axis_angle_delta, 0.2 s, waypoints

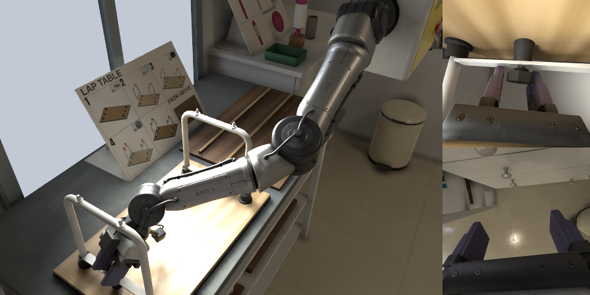R 200 -377 25, 42 6 -91, 14 -99 0, 94. L 249 930 70, 19 62 -76, -95 30 0, 37. Base. Camera -225 1188 760, 46 -65 -60, -81 -58 1

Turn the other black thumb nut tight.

right position: 0.1 0.0 0.0; rotation: -0.88 -0.47 0.13 0.1
left position: -0.7 0.1 0.1; rotation: 0.82 0.22 0.53 0.2; gripper: 3.6
base: 0.0 0.0 0.0
